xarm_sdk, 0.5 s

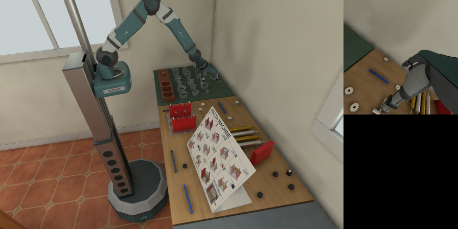R 659 -13 252, 1 7 -100, 99 -14 0, 72, tips 15 -12 123, 16 106 124, 6 44 74. Base. Camera 176 -1021 865, 15 77 -62, 96 -25 -8
arm.set_servo_cartesian([658.9, -13.2, 251.8, 179.8, -3.8, 81.9])
arm.set_gripper_position(636)
arm.move_thumb(15.2, -12.3, 123.0)
arm.move_index(15.7, 105.6, 123.8)
arm.move_middle(6.1, 43.5, 74.2)
base.move(0.0, 0.0, 0.0)

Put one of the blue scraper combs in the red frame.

arm.set_servo_cartesian([659.0, -13.9, 200.0, 179.8, -3.9, 81.9])
arm.move_thumb(15.0, -12.0, 123.1)
arm.move_index(15.8, 105.7, 124.2)
arm.move_middle(6.1, 43.5, 74.1)
base.move(0.1, 0.0, 0.0)
